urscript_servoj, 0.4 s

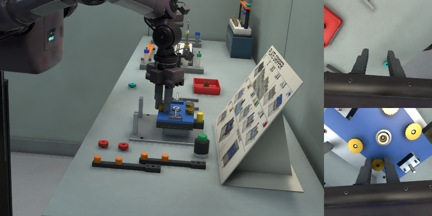R joints 115 20 -116 96 -71 21 111, 490 -75 83, 0 0 -100, 80 -60 0, 24. L joints 145 54 -133 110 -84 28 88, 441 304 182, 0 0 -100, -74 -67 0, 36. Torso joints 677. Base. Camera 653 -1411 525, -12 94 -32, 99 14 6
servoj([2.0079, 0.3577, -2.0213, 1.6778, -1.2372, 0.3702, 1.9354]) # right
rq_move(200) # right
servoj([2.5256, 0.9438, -2.3258, 1.9223, -1.4716, 0.4951, 1.5394]) # left
rq_move(171) # left
set_torso([0.677])
set_base([0.000, 0.000, 0.0000])

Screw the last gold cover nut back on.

servoj([1.9772, 0.3651, -1.9872, 1.6651, -1.2718, 0.3490, 2.6035]) # right
rq_move(255) # right
servoj([2.5241, 0.9441, -2.3265, 1.9226, -1.4699, 0.4937, 1.5401]) # left
set_base([0.000, 0.000, -0.0001])
